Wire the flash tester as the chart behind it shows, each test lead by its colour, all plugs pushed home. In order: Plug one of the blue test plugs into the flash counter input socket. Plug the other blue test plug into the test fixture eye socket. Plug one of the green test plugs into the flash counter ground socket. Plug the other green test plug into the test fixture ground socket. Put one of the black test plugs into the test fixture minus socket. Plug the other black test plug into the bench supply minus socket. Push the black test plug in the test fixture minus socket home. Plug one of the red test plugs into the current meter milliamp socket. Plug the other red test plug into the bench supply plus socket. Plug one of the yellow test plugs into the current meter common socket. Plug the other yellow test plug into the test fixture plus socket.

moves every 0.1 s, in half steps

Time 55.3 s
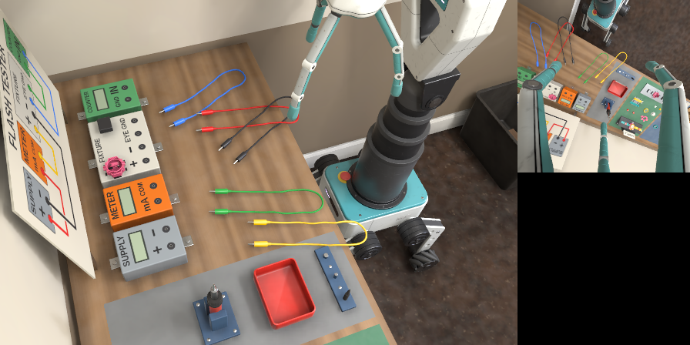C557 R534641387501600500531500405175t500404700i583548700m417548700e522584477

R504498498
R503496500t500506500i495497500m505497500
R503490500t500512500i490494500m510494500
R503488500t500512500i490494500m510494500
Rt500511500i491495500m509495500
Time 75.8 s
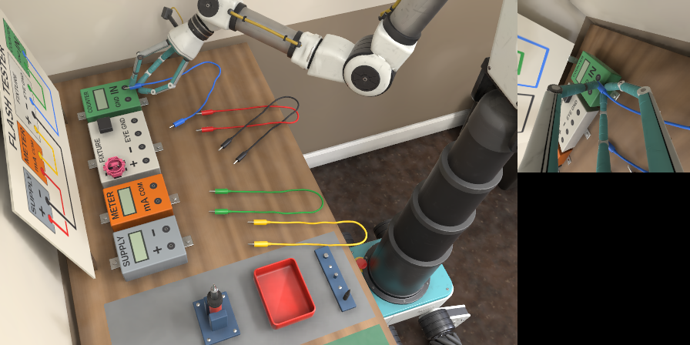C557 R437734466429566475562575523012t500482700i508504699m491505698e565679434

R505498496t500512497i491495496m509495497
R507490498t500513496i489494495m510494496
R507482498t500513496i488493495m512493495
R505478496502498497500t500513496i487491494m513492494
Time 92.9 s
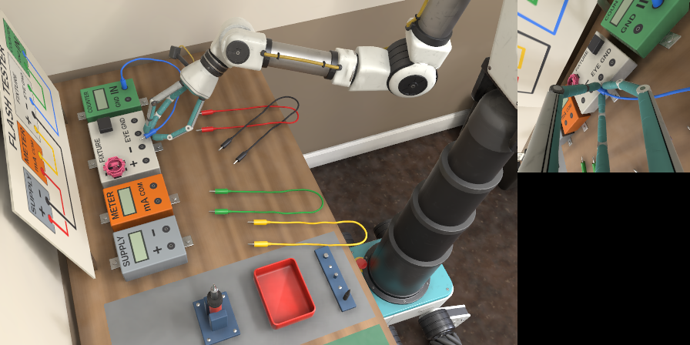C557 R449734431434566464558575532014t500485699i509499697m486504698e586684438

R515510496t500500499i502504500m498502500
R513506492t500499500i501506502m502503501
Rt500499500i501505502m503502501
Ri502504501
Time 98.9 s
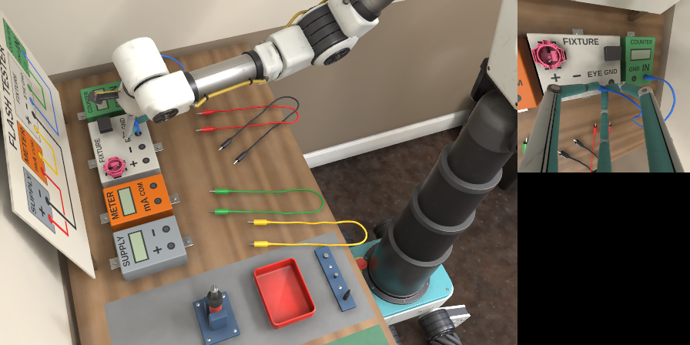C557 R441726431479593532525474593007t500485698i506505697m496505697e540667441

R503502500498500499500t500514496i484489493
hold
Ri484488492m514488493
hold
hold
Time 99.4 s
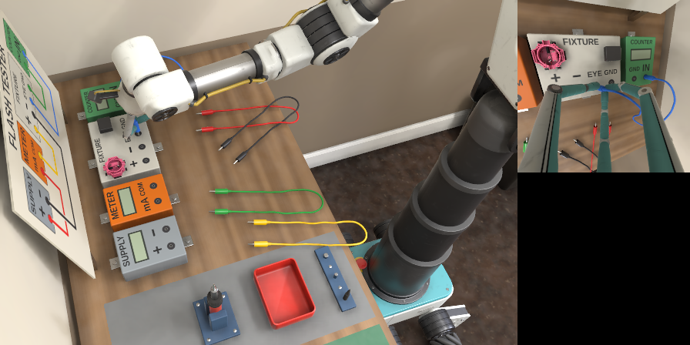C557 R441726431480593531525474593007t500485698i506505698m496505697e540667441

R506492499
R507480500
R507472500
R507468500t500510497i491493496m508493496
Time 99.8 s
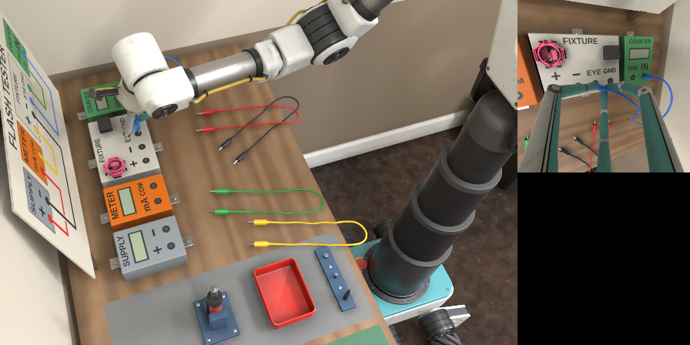C557 R441724431480593531525474593007t500484698i506504697m496504697e540667442

R506476499
hold
Ri490493496
hold
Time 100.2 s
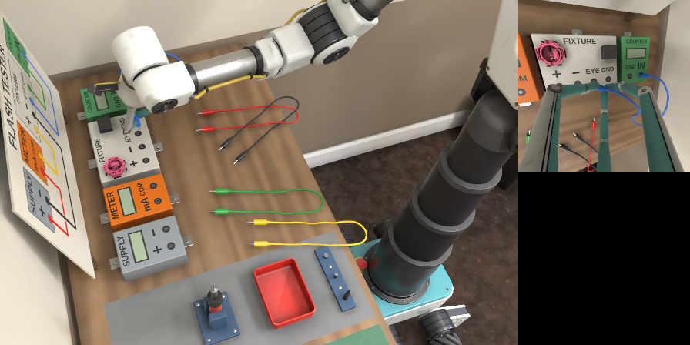C557 R442721431480593531524474593007t500484698i507504698m496504697e540667442

hold
hold
R501506498498500506500
R498514499494500511500
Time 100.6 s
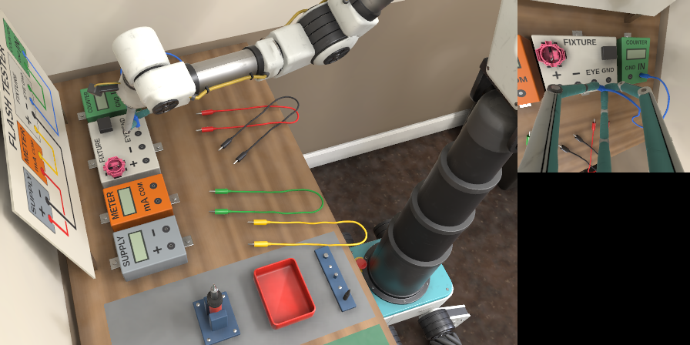C557 R441722431478593530525476594007t500484698i507504698m496504697e541667442

R500518500
R500516500
R501512498
R502508497m507492496
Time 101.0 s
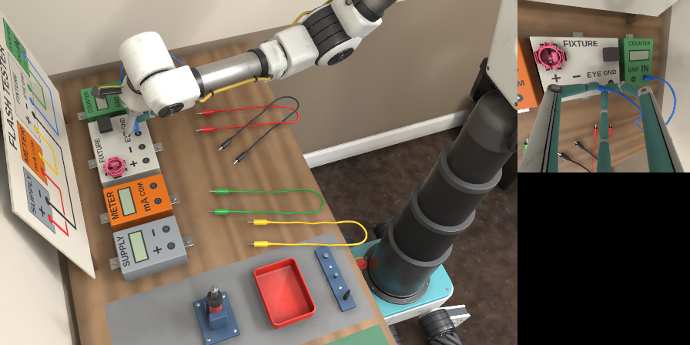C557 R441725431476593529526478594007t500484698i507504698m496504697e543669443

R504504498
R503504500
R503504500
R503506500t500511497i489492495m508492496
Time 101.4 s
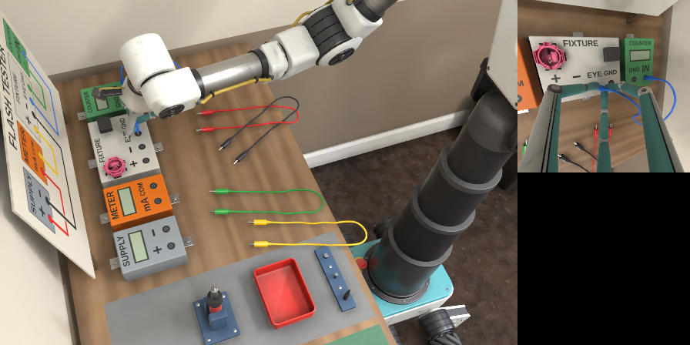C557 R441726431475593529526478594007t500484698i507504698m496504697e543669443

Rt500512496i487490494m510490495
Rt500514495i485489492m512489494
Rt500515495i484489492m513488493
hold
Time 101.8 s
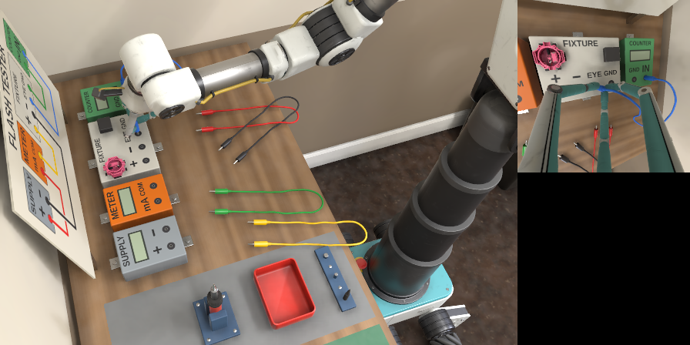C557 R441726431475593528526478594007t500485698i506505698m496504697e543669443

Ri484488492
hold
R504502498
R506494499
R507484500
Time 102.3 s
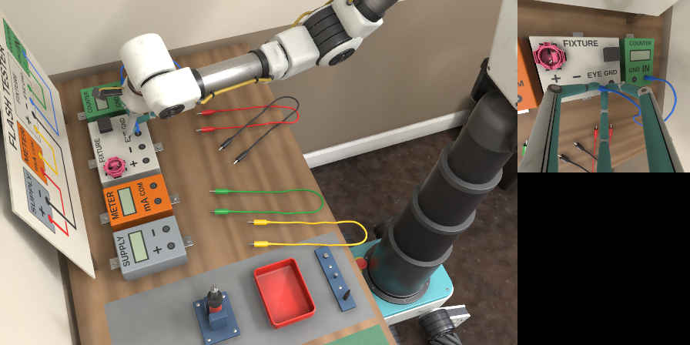C557 R441726431475593528526478594007t500484698i506504698m496504697e543669443

R507474500
R507468500t500509498i491492496m507492497
R506476499
Rt500510497
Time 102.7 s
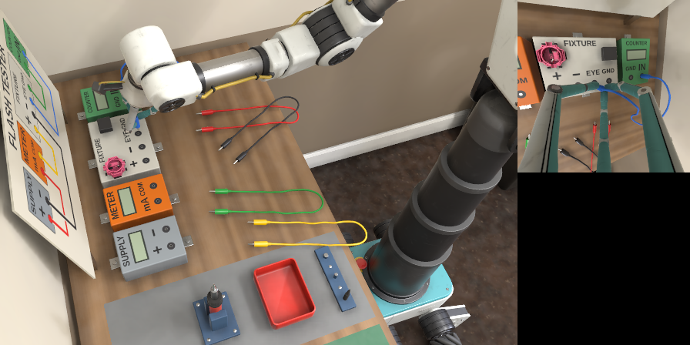C557 R442722431476593528526478594007t500483699i506504698m496503698e543669443

Ri491493496
hold
hold
hold
R497504498497500498500
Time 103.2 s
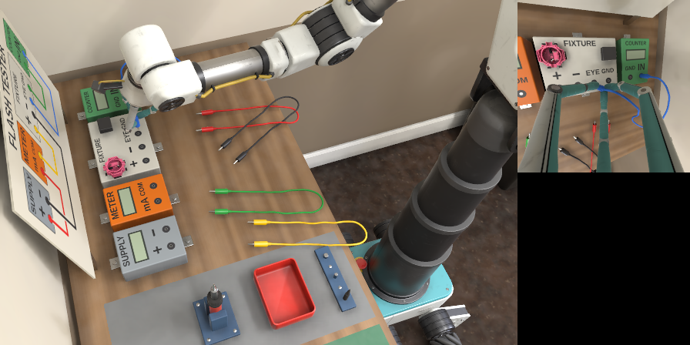C557 R442721431476593529526478594007t500483699i506504698m496503698e543669443

R494510495496500495500
R494514495e486490502
R498512496e492494504
R503508500
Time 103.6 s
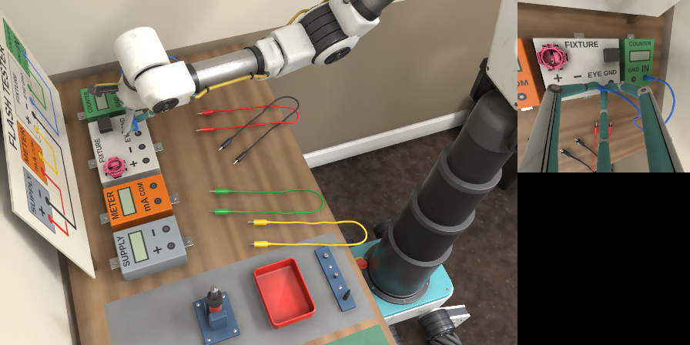C557 R440724431478594527525479594007t500483699i506504698m496503698e541668443

R503504500
R503504500
R503506500
R503504500
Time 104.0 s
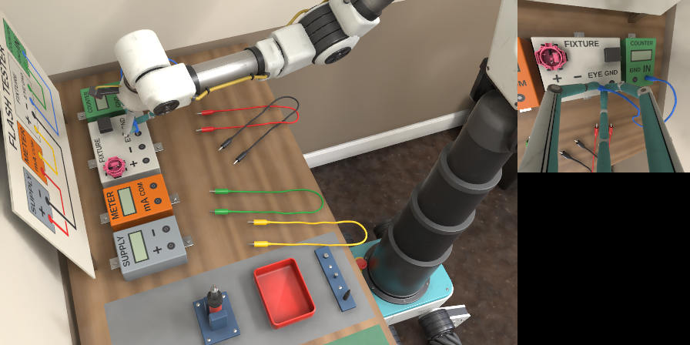C557 R440725431478594527525479594007t500483699i506504698m496503698e541668443

R503504500
Rt500513496i489491495m508491496
Rt500514495i487490493m510490494
Rt500516494i485489492m512489493
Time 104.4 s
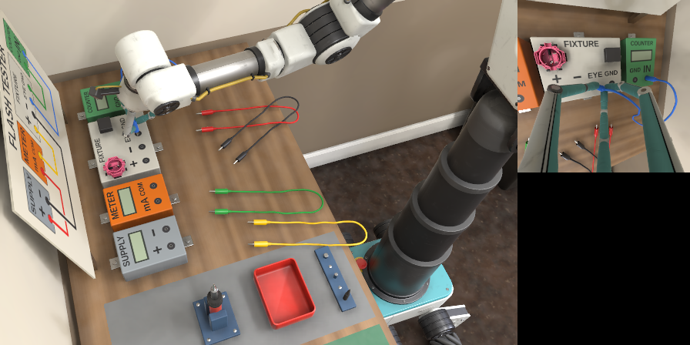C557 R440726431478594527525479594007t500484698i507504698m496503697e541668443

Rm512489494
Rt500515495
R504500498i485488492
R506490499
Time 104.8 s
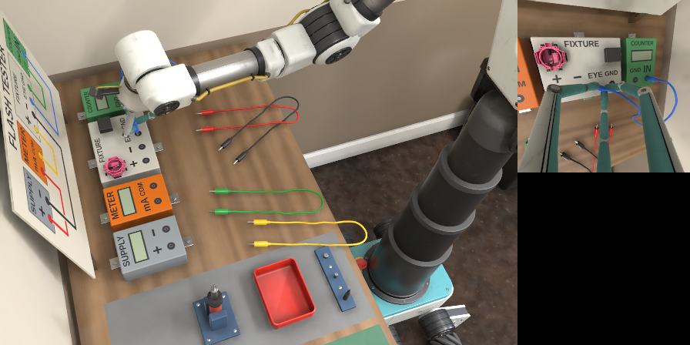C557 R440726431478594527525479594006t500484698i506504698m496504697e541668443

R507480500
R506472502t500513496i488490494m509490495
R506468499t500510497i491492496m506492497
R506476499
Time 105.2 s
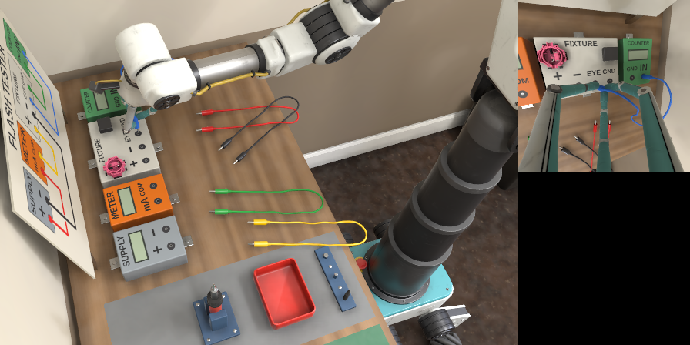C557 R441722431478594527525479594007t500484698i506504698m495503698e542668443

hold
hold
hold
R503504500
